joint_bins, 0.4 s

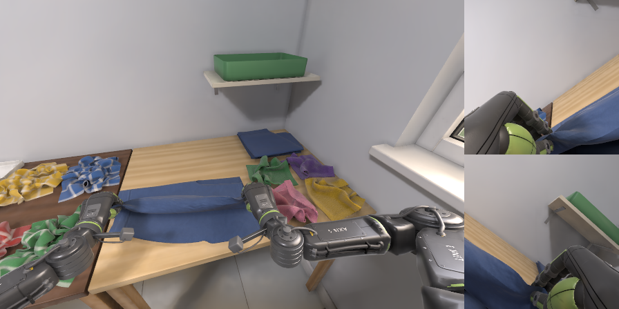R joints 55 55 -87 135 -21 -80 92, 479 -169 874, 66 0 -75, 75 0 66, 0, tips 17 39 124, 22 53 126, 4 52 125, -12 47 122, -28 49 109. L joints 49 57 -72 111 -17 -51 91, 583 240 844, 65 -1 -76, -76 0 -65, 1, tips 15 -36 125, 22 -52 126, 3 -51 126, -13 -47 122, -27 -49 109. Torso joints 337. Base. Head -15 35. Camera 107 -23 1322, 79 -21 -57, -26 -97 0

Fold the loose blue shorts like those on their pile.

126 127 119 126 118 127 135 0 128 128 128 128 128 128 128 128 128 128 128 128 128 128 128 124 128 128 128 120 127 132 0 128 128 128 128 128 128 128 128 128 128 128 128 128 128 128 128 128 128 128 128 128
